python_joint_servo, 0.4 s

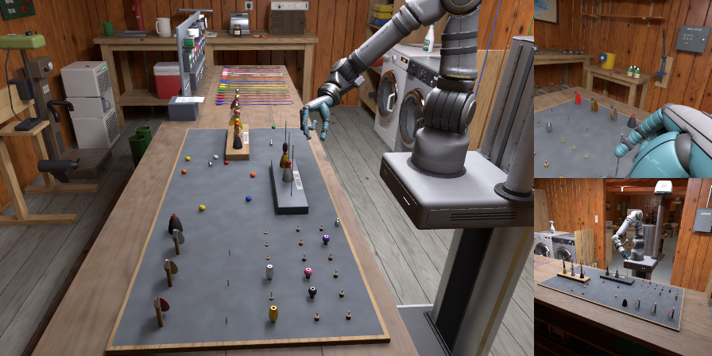R joints -45 -4 -71 137 75 55 -79, 399 33 190, 0 65 -76, 97 20 17, 14, tips 13 21 105, 13 58 105, 5 36 62. Torso joints 581. Base. Camera 572 907 535, -5 -88 -46, -100 6 0
arm.servo_j([-0.790, -0.074, -1.233, 2.388, 1.302, 0.958, -1.387])
arm.gripper.move(0.014)
arm.move_thumb(0.013, 0.021, 0.105)
arm.move_index(0.013, 0.058, 0.105)
arm.move_middle(0.005, 0.036, 0.062)
torso.move(0.581)
base.move(0.000, 0.000, 0.000)

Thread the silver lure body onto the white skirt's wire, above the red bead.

arm.servo_j([-0.950, 0.070, -0.996, 2.258, 1.365, 0.818, -1.328])
arm.move_index(0.013, 0.057, 0.105)
